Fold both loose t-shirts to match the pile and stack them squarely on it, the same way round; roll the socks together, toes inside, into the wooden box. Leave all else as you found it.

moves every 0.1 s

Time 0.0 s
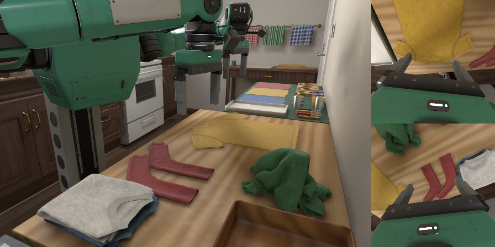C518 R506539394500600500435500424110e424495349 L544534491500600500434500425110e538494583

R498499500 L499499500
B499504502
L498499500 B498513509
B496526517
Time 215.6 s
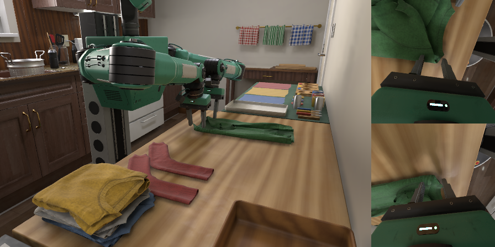C518 R509584492508598518410500543046e467514398 L522584520491598482410500543046e566543614

R500510501 L497510499
R500508501 L498509500
R500506500 L499506500
R500504500e501501501 L499505501
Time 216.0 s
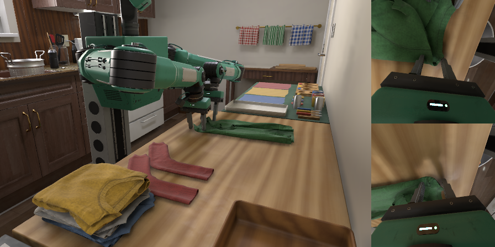C518 R509586492509598518410501543046e467516398 L522586520492598481410501543046e565545614

R500504500501500500500e500501500 Le500500501
R500504500501500500495 L499505500500500501494
R501504500 L500505500
R501504500500500502494 L500505500501500502494
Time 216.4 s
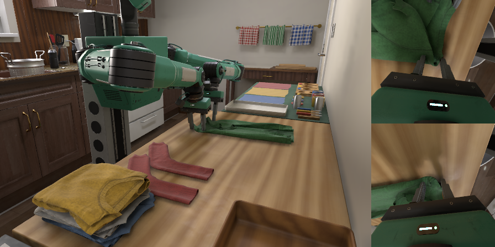C518 R510586492510598518410502543035e467516398 L522586520493598480410502543035e566544614

R502504499 L501505500
R501504499501500501494 L501505500501500501494
R502504499 L502505499
R502504499500500501494 L502505499501500502495
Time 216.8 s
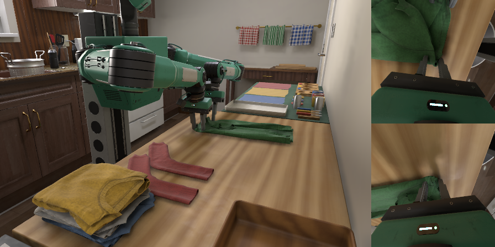C518 R511586491510598518410501543023e467516398 L523586519493598480410502543024e566544614

R503504499 L502505499
R502504499501500501495 L502505499501500501494
R502504498 L503505499
R502504498500500501494 L502505499500500501494
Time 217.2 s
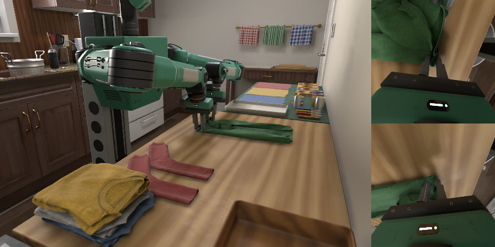C518 R512586491510598519410501543013e467516398 L524586519492598481410501543013e566544614

R503505499 L503505499
R502504499500500501496 L502505499501499501496
R503504498 L503505499501499500500
R503505498 L503505499
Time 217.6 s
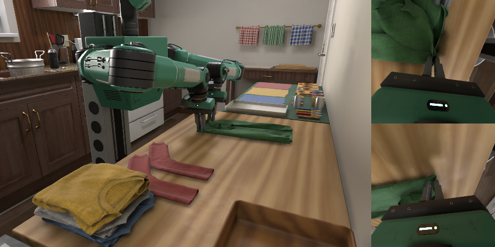C518 R513586491509598519410500543008e467516398 L525586518492598481410501543008e566544614

R503505498 L503505499
L503505499
R502505499
hold
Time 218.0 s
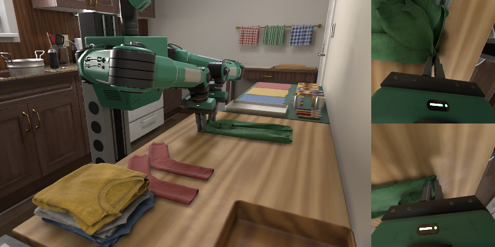C518 R513586490509598519410500543008e467516398 L526586518492598481410501543008e566544614

hold
hold
hold
R501499499 L501500499500500501500
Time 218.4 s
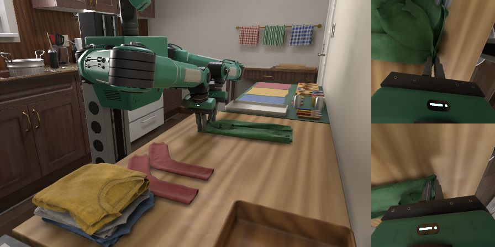C518 R513586490509598519410500543008e467516398 L526586518492598481410501543008e566544614

R502494498 L502494499
R502489499501500501495 L502489499501500501495
R501484500 L501485500
R501483499500500501500 L502483499500500501500
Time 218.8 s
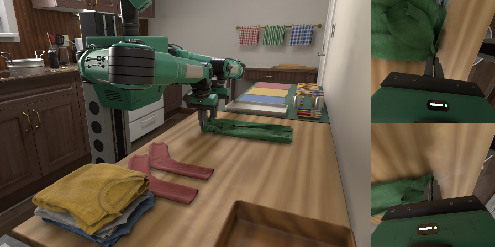C518 R515581489507598519410498543003e467514398 L527581517490598482410499543004e566542613

R503483499500500501500 L503483498
R505483498501500501500 L505483498501500501500
R505483498501500502500e499490500 L505483498501500502500
R505482497501500502500 L506482497501500502500
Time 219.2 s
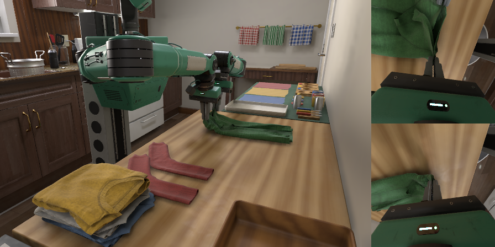C518 R517575489505598520410496543003e466510398 L529574516488598482410496543004e567538612

R506482497501500502500 L507482497501500502500
R508482496501500502500 L508482496501500502500
R511481495501500502500 L510481495501500503500
R512481494501500503500 L512481494501500503500
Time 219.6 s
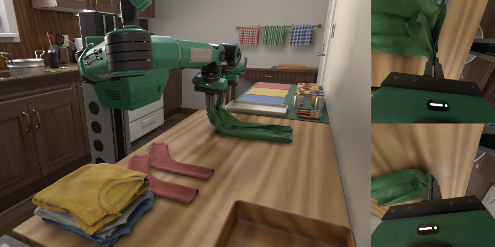C518 R521565486501598522410492543003e466507399 L534565514483597484410492543004e568534610

R514482494501500503500 L514481493501500503500
R516483493502500503500 L516483493502500503500
R517485492502500503500 L517485492502500503500
R518488491501500503500 L518488492501500503500
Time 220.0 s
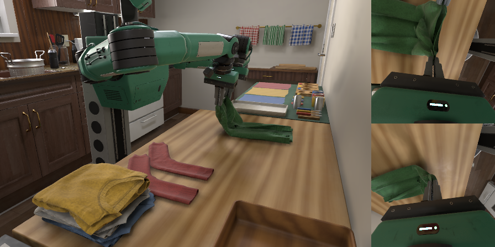C518 R529558483496597525411486542003e468505400 L542558510479597487411486542004e569531607

R518490491501500503500 L518491492501500503500
R519493491501500503500 L519493491501500503500
R520495490501500503500e509499507 L520494491501500502500e500495489
R521496490501500503500 L521496491502500502500e501495489
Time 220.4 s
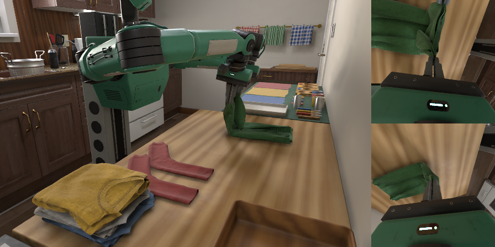C518 R538556478491596526411481542003e471505402 L551555506475596489411481542004e569529603

R521496491501500502500 L522496490502500503500e501497487
R521497490501500502500 L522497490501500503500
R521498490502501503500 L521498491501500502500
R520499491 L520499491501500502500
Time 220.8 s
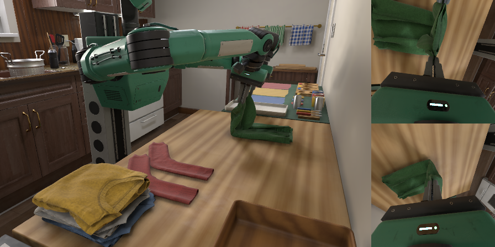C518 R548555474488595529413476542003e476506406 L561554502470595491412476542004e570528597

R519501492501500502500 L519501491501499503500
R518503492501500503500 L518503492501500503500
R517506492501500503500 L517506493501500502500
R516509492501500502500 L516509493501500502500
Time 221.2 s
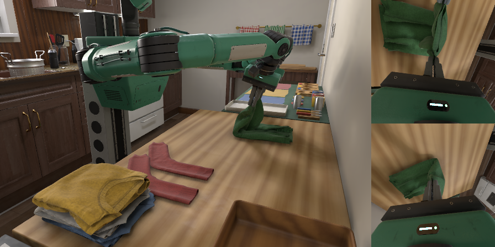C518 R556556470484594530413472541003e481508410 L568556498467594492413472541004e570528591

R515510493501500502500 L515510493501500502500
R514511493 L514511493501500502500
R513511494501500502500 L514511494501500501500
R512511494501500502500 L513511495501500501500
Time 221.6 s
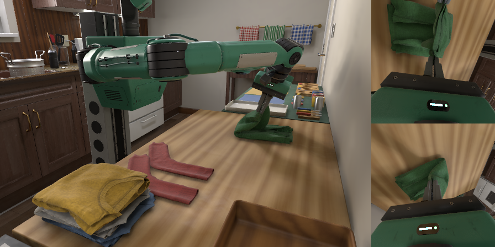C518 R563562467480593532415468541003e486512414 L576562495463593494414469541004e569530586

R512511495 L511511495501500502500
R510510495500500501500 L510510496e499500488
R508509496 L508508496501500501500
R504505498500500501500 L504504498
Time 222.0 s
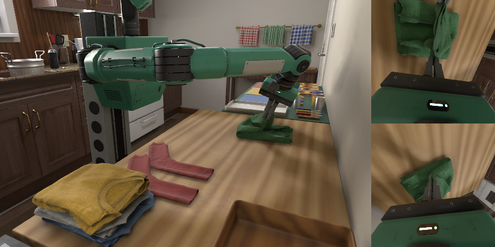C518 R568567465479592532415466541003e490515417 L581566492461592496415466541004e568531582

hold
hold
hold
R499499500
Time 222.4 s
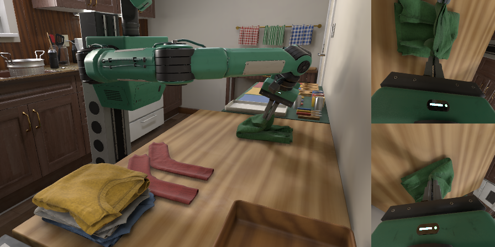C518 R568567465479592532415466541003e490515418 L581566492461592496415466541004e568531582

hold
R501500499 L501500500
R503502498501500501500 L504502499500500501500
R506504497 L506504497
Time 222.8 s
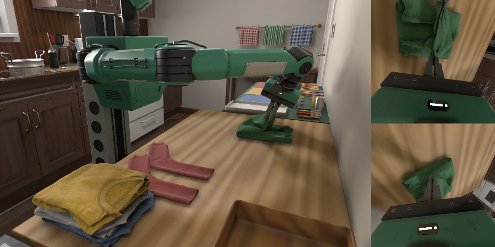C518 R569567464478592533415465540003e491516419 L582567492460592496415466540004e568531581

R508505496 L508505496500500501500
R508505495500500501500 L509505497501500501500
R508506495 L509505497
R509507496500500501500 L509506496
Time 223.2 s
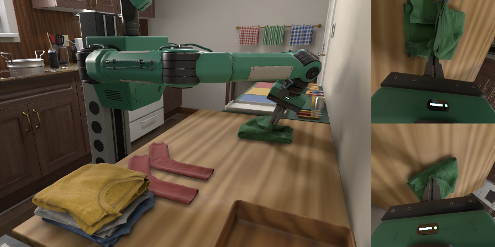C518 R573570462477591534416464540003e494517422 L586570490459591496416464540004e567531576

R508507496 L509507497500500501500
R508507496501500501500 L508508497501500502500
R507507495 L507508497
R506508496500500501500 L506508498501500501500
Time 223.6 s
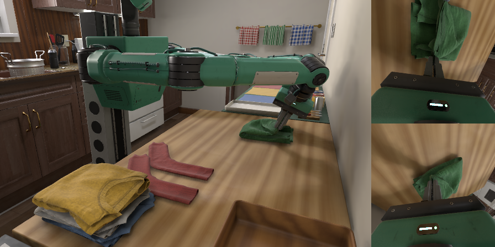C518 R578574460475590535416462540003e498520427 L591574488457590497417462540004e566532571

R505507497500500501500 L505507499
R504507498500500501500 L505507499
R503507497500500501500 L504507499501500501500
R502506498500500501500 L503506499
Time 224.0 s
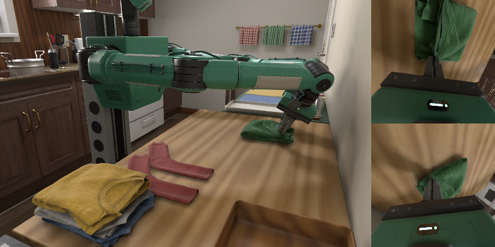C518 R580578459474590535417460539003e500522431 L593577487456590498417460540004e565533567

R501505499500500501500 L502504499
R500503499 L501502500500500501500
L499501501
R499499500
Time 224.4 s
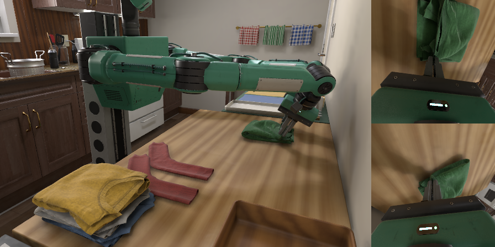C518 R581579458473590535417460539003e502523433 L594579487455589498418459540004e564533565

hold
hold
hold
hold
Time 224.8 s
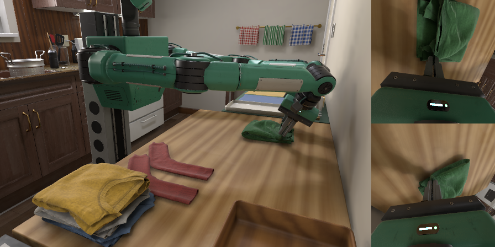C518 R581579458473590535417460539003e502523433 L594579487455589498418459540004e564533565

hold
hold
hold
hold
